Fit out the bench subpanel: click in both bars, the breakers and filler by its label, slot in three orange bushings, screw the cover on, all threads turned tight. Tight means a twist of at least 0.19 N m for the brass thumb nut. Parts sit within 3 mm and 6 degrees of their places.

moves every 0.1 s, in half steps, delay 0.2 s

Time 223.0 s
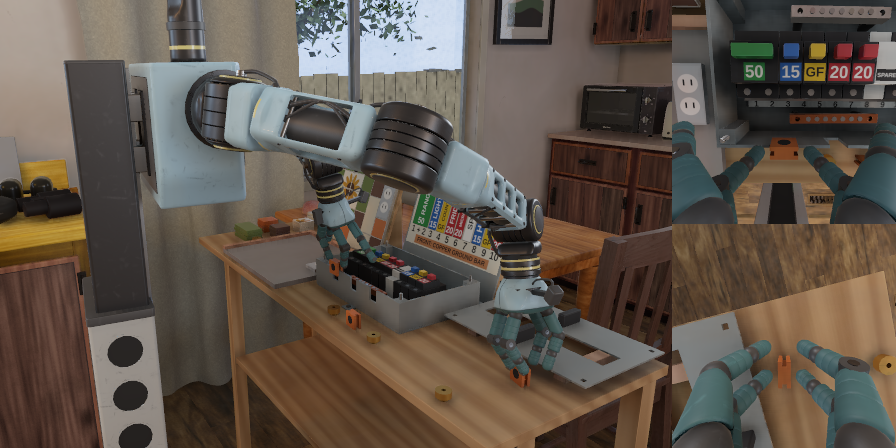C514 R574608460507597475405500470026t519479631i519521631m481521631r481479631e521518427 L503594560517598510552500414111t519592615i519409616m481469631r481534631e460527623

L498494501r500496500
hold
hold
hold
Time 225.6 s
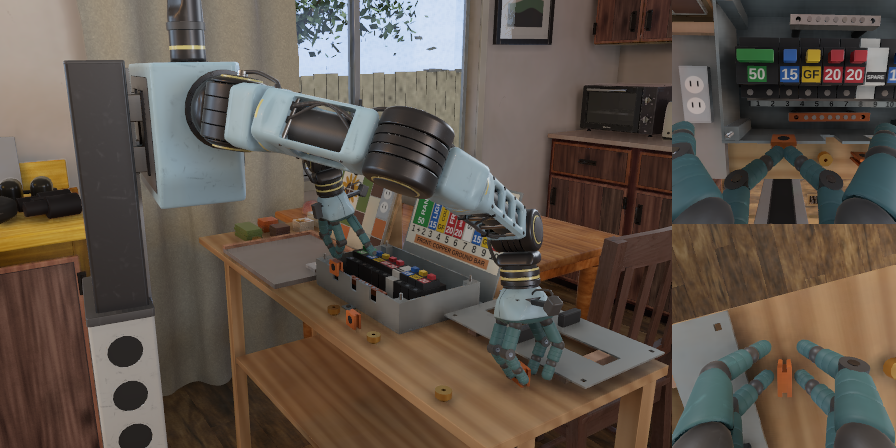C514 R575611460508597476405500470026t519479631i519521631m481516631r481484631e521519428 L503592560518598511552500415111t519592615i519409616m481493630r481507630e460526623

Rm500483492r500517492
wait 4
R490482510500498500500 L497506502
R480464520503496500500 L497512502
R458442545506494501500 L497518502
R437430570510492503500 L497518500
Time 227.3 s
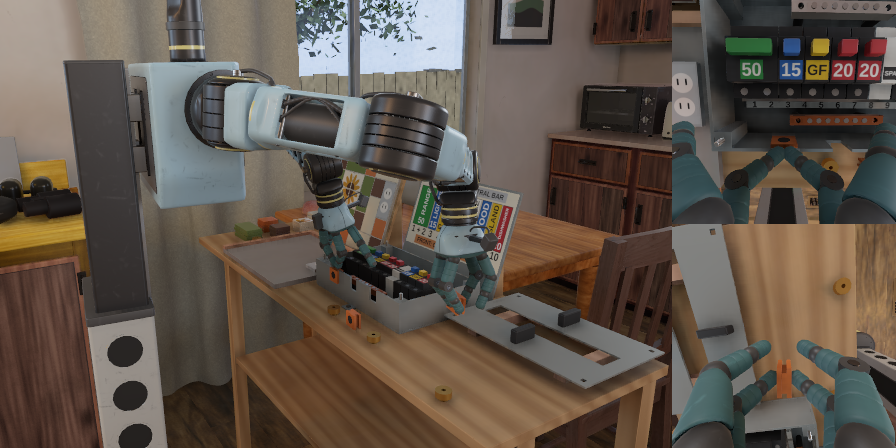C514 R551590486506599489409501459026t519479631i519521631m481513630r481487630e520514425 L503598560518598511552500415111t519592615i519409616m481494629r481506629e460529622

R399434614515488511500 Lm500504500r500495500
R399444614515486511500 Lm500505500r500494499
R405482607514488510500 L497514502m500507500r500493499
R415526598 L497506502m500508499r500492499
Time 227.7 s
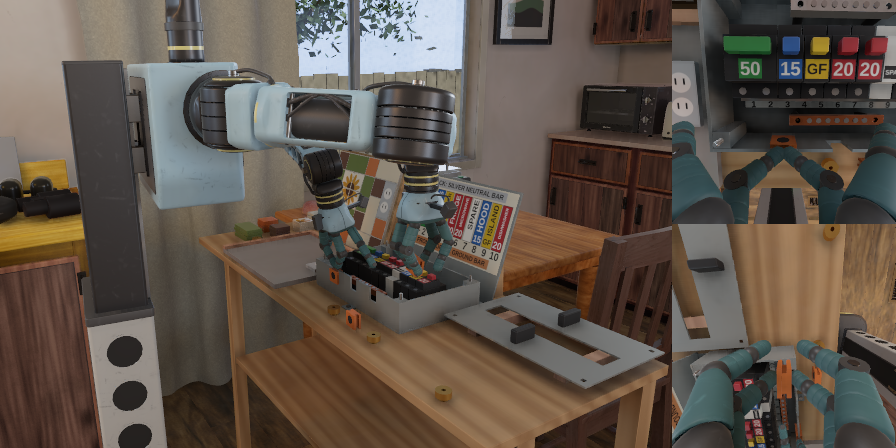C514 R534578507501600499412501452026t519479631i519521631m481513630r481487630e526511434 L503598560518598510552500414111t519592615i519409616m481494629r481506629e460529622

R438572571506496505500e524532571 L497496502m500509498r500491498
R460598544 L497488502
R480592520 L497486502m500501499r500498498
R487568507 L497488500m500501498
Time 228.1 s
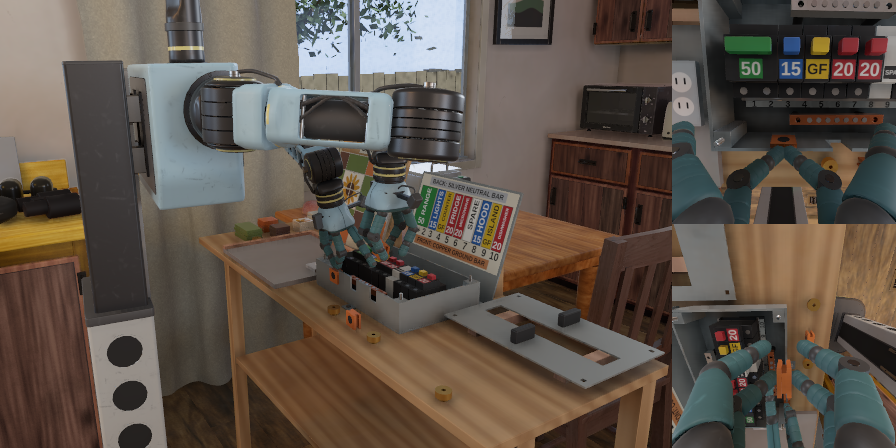C514 R523580520498600503414500449026t519479631i519521631m481513630r481487630e530513443 L503598560517598510552500414111t519592615i519409616m481495631r481506631e460529622

R493540500 Lr500498498
hold
hold
hold
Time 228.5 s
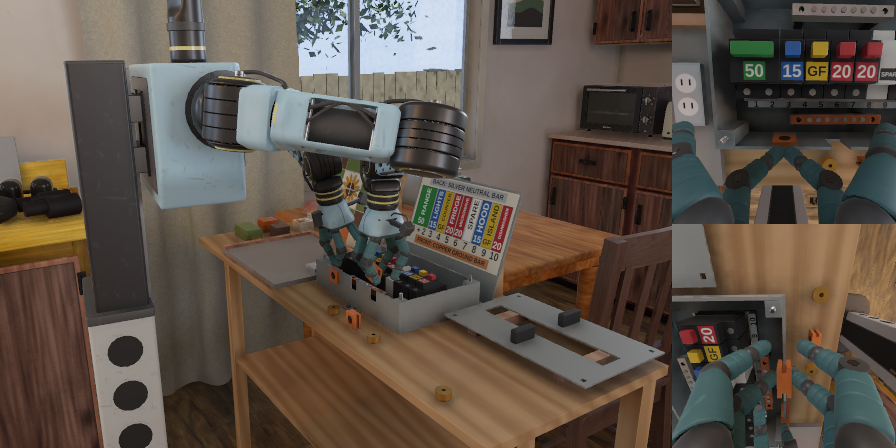C514 R520593522497600504414500448026t519479631i519521631m481513630r481487630e530519447 L502596560518598511552500415111t519592615i519409616m481493630r481507630e460528622

hold
hold
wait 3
R499500498 L499500498
hold
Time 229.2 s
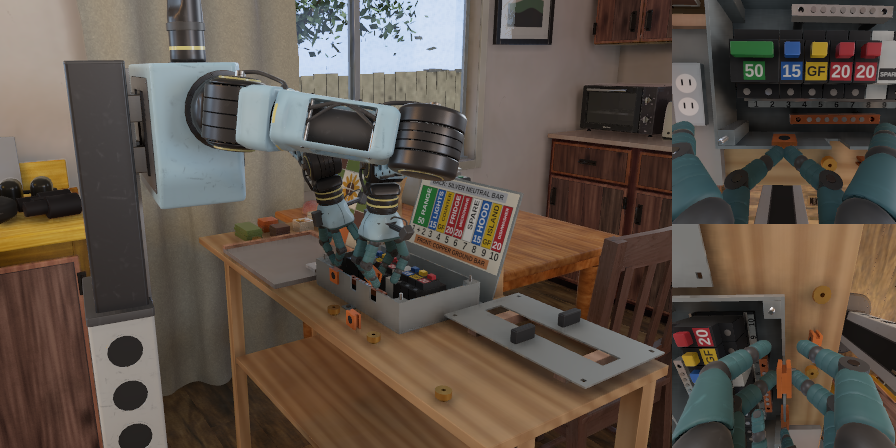C514 R521594522497600504414500448026t519479631i519521631m481513630r481487630e530519447 L503596560518598511552500415111t519592615i519409616m481493630r481507630e460528622

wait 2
R499504498503498500500 L486488515500500503500
R500510497 L470476537495500506500
R500516497504498502500 L447458567492500513500
R499518498 L426442592488500518500
R497518500 L416434607486500522500
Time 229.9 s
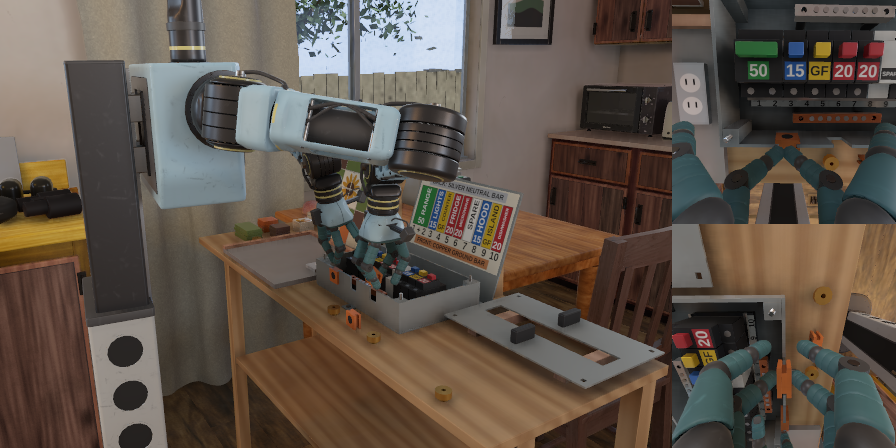C514 R521594522497600505415500448026t519479631i519521631m481513630r481487630e530519446 L501595562517598510552500414111t519592615i519409616m481493630r481507630e458527624

R497516500 L414434606487500524500
L428446586490500520500
R499508498 L448460562493500515500
R502506496 L470476534
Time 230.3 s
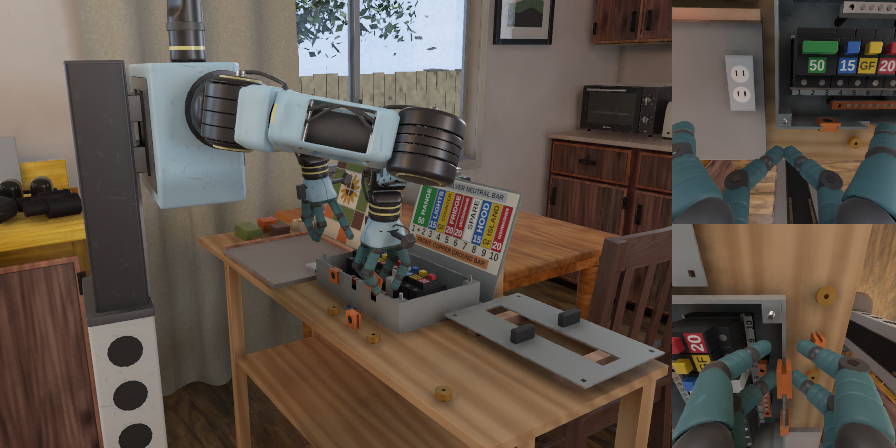C514 R521597522496600507415500447026t519479631i519521631m481513629r481487630e530520445 L489586577507600503552499415111t519592615i519409616m481493630r481507630e440520636

R503504493499500498500
R501502494496500498500 L495496506500500503500
R500500497491500494500
R497500500479500488500
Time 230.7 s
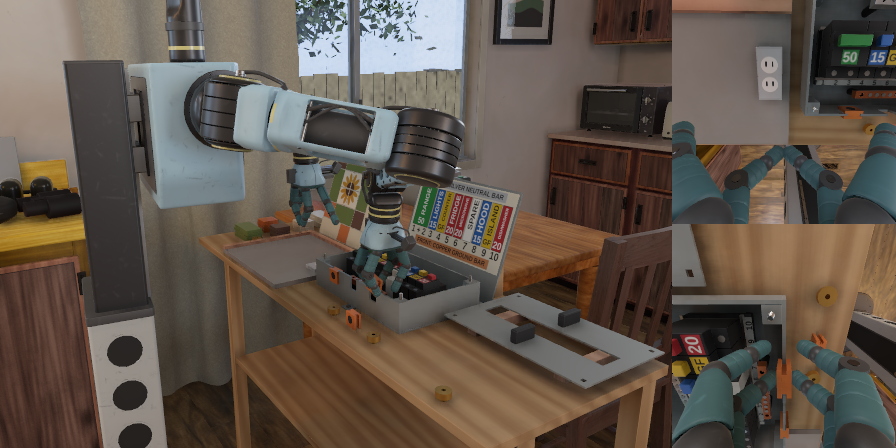C514 R521598522496600506415500447026t519479631i519521631m481513629r481487630e530521445 L483581585501600500552500414111t519592615i519409616m481493630r481507630e429517640

R495498503470500482500
R493500507461500476500 L499498498
R493502510460500475500
R493504507469500480500
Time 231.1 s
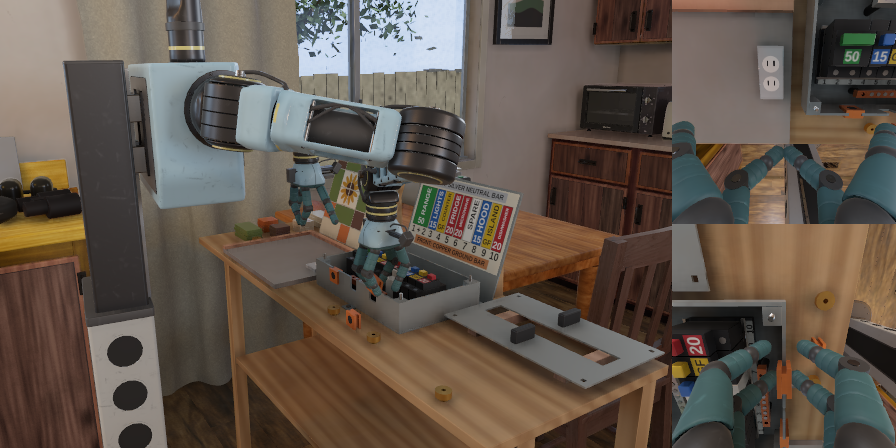C514 R521598522501600498415500447026t519479631i519521631m481513629r481487630e531520450 L483581586500600500552500414111t519592615i519409616m481493630r481507630e429517640

hold
hold
hold
hold
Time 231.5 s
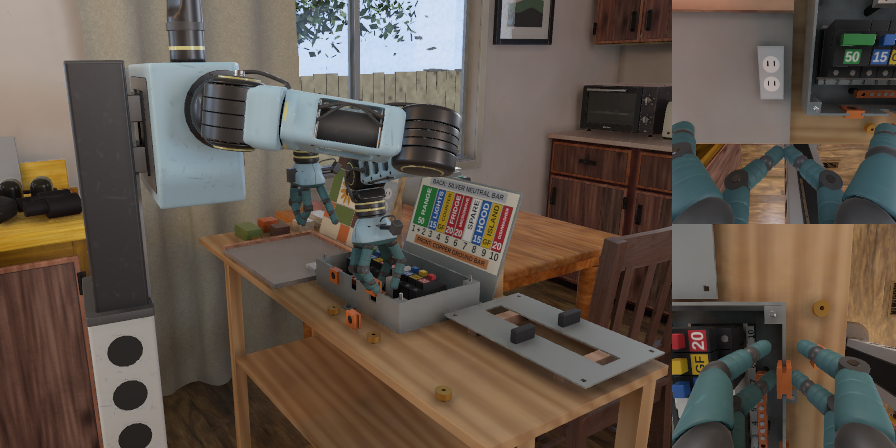C514 R520598523512597480415500447026t519479631i519521631m481513629r481487630e532521464 L483581586500600500552500414111t519592615i519409616m481493630r481507630e429517640

hold
R497506500 L499500498
R497512500
R497522500
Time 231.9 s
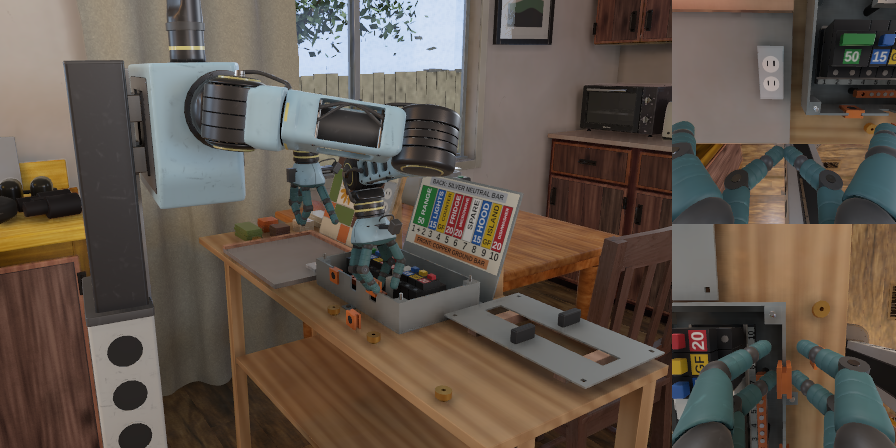C514 R520598523512597480415500447026t519479631i519521631m481513629r481487630e532521464 L483581586500600500552500414111t519592615i519409616m481493630r481507630e429517640

R497530500
R499532498
R499532498e498508511
R499524498
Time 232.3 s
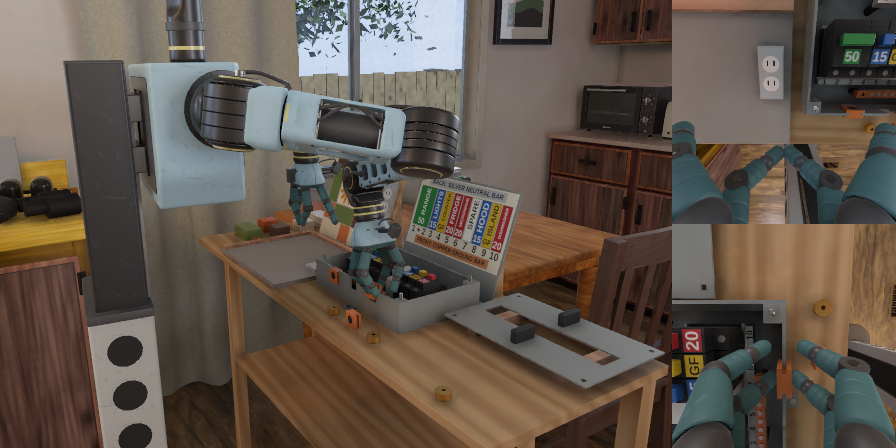C514 R520600523512597480415500447026t519479631i519521631m481513629r481487630e532522465 L483581585500600500552500415111t519592615i519409616m481493630r481507630e429517640

hold
R499506498
R499500498
hold
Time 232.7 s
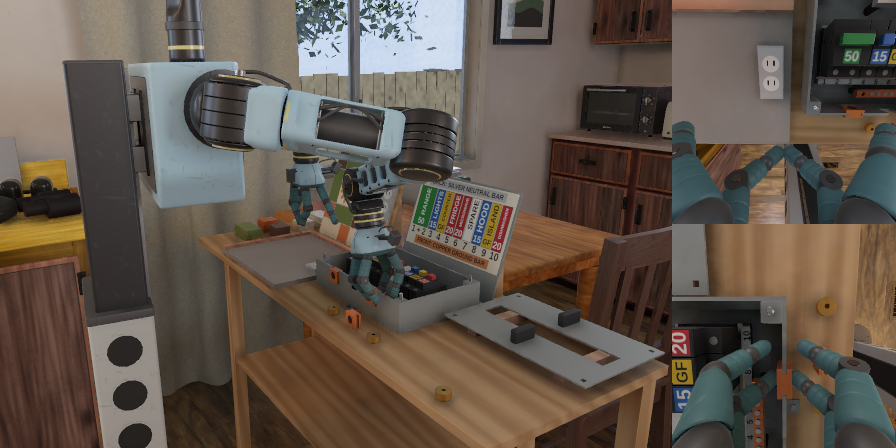C514 R520603523512597480415500447026t519479631i519521631m481513629r481487629e532522465 L482581585500600500552500414111t519592615i519409616m481493630r481507630e429517640

hold
hold
Rm500502499r500498499
Rm500509499r500491499
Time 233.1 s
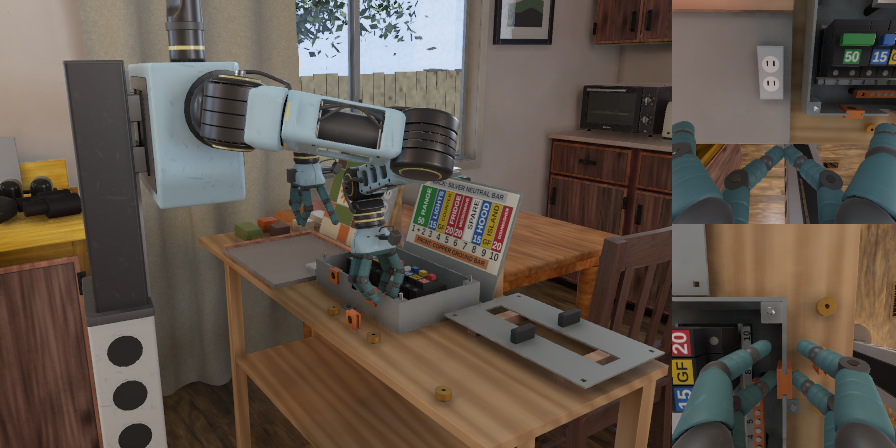C514 R520603523512597480415500447026t519479631i519521631m481513629r481487629e532522465 L483581585500600500552500414111t519592615i519409616m481493630r481507630e429517640

Rm500507498r500493498
Rm500508498r500492498
Rm500505501r500495501
Rm500502503r500498503
Rm500499503r500501503
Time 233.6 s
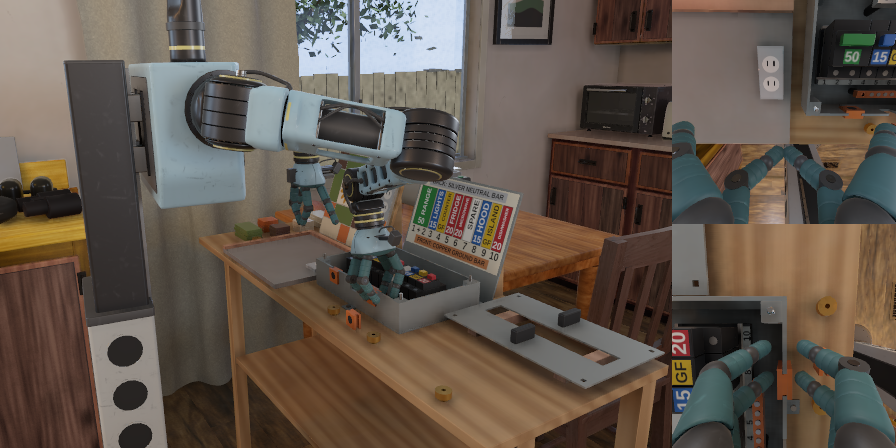C514 R520603523512597479415500447026t519479631i519521631m481520628r481480628e532522466 L483581586500600500552500415111t519592615i519409616m481493630r481507630e429517640

Rm500498502r500501502
Rr500501501
Rm500499501
hold
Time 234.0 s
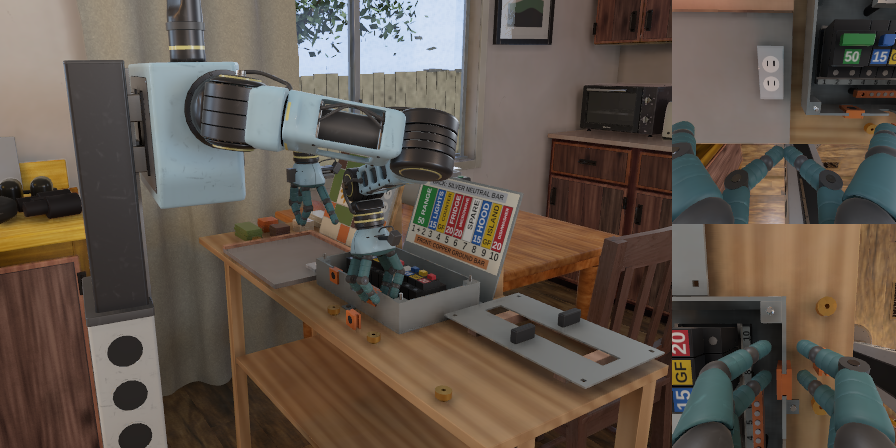C514 R520603523512597479415500447026t519479631i519521631m481522630r481478630e532522466 L483581586500600500552500415111t519592615i519409616m481493630r481507630e429517640

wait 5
R501476492 L506504478500500497500t500471515i500537516m500477501r500523501
R507452483503500500500 L518510453504502495500t500462516
R526422454508500504500 L534518414507502490500e598514469
R546406423516500508500 L548524382510502483500t500481503i500520504
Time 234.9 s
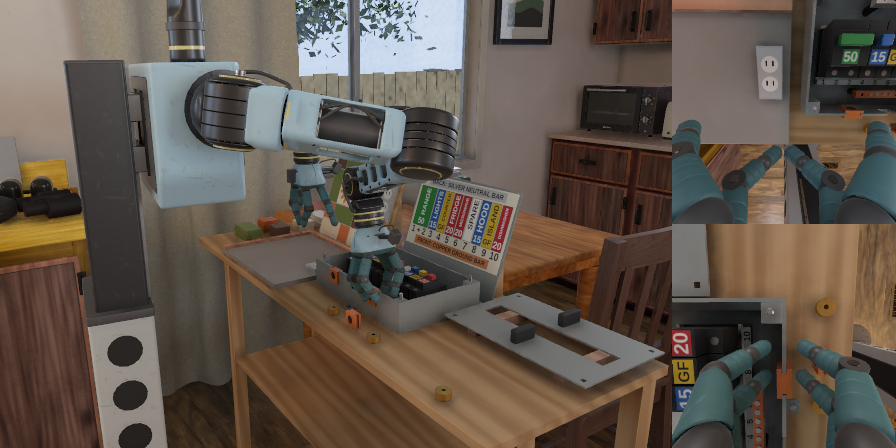C514 R520602523512597479415500447026t519479631i519521631m481521631r481479631e532522465 L483581584501600500552500415111t519579624i519422624m481485631r481515631e430517639

R564406393519500513500 L557528356514504478500t500487501i500514501
R574414373522500514500 L560532344514504475500t500488500i500512500
R577424366522500514500 L561534338513504473500t500488500i500511500
R574430373521500512500 L561534338511504475500t500489500i500511500
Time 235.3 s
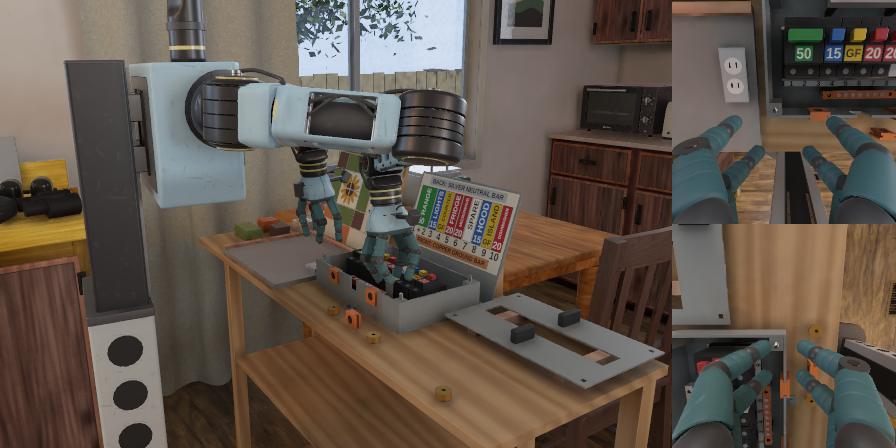C514 R529586509507599489415500447026t519479631i519521631m481521631r481479631e529513441 L493586564510599507550501414079t519548631i519452631m481470631r481529631e454522628

R558446399516500508500 L560534339511504475500t500488500i500511500
R540462429509500506500 L559536342511506475500t500489500i500511500
R523478459505500504500 L556546352510506476500t500497499i500505499m500506499r500494499
L551558368508504477500t500488497i500520496m500521494r500479494
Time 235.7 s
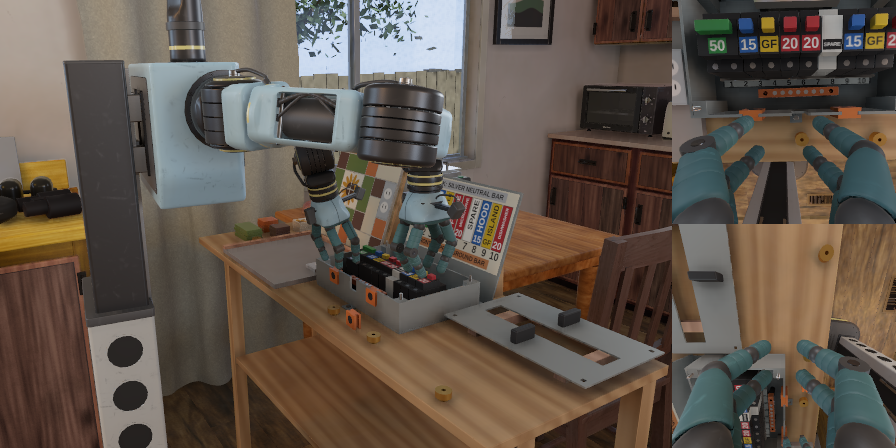C514 R540577491501600499415500447026t519479631i519521631m481521631r481479631e516510420 L503592538523596514549502413053t519533631i519464631m481470631r481530631e474528605

L537558404t500497499i500505499m500504499r500496499
L521552440502502489500t500499501i500501501m500494501r500506501
R497498502 L509536471i500495501
Lt500502501
